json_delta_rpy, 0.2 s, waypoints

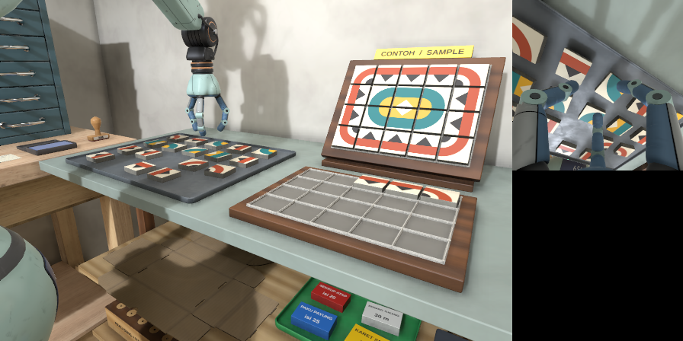R 597 149 60, 1 0 -100, -2 -100 0, 65, tips 0 -40 147, 35 20 146, -35 20 147. Base. Camera -68 -480 229, 78 54 -31, 56 -83 -1

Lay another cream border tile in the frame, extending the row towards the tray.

{"arm": {"position": {"x": 7.1, "y": 37.1, "z": -8.8}, "rotation": {"roll": -0.1, "pitch": 0.0, "yaw": -0.9}, "thumb": {"thumb_x": 0.0, "thumb_y": -0.2, "thumb_z": 0.0}, "index": {"index_x": -0.2, "index_y": -0.4, "index_z": 0.0}, "middle": {"middle_x": -0.2, "middle_y": 0.2, "middle_z": 0.0}}, "base": {"forward": 0.4, "left": 0.0, "turn_left": 0.0}}
